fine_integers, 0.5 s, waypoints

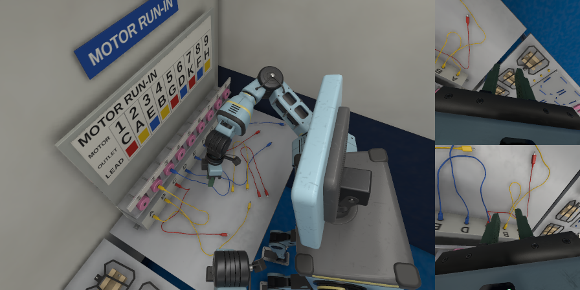R 462 -145 1029, 12 25 -96, -31 93 20, 30. L 362 204 1144, 9 2 -100, -15 99 0, 30. Base. Camera 355 273 1910, 10 -56 -83, -99 -17 -1
46180,-14513,102933,-4518,29311,3480,2994,36227,20357,114353,-2239,30378,152,2995,0,0,0

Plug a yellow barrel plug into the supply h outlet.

40267,-15527,100933,-17861,24553,2807,2994,36251,20322,114432,-2237,30332,110,2995,-18,-5,-4
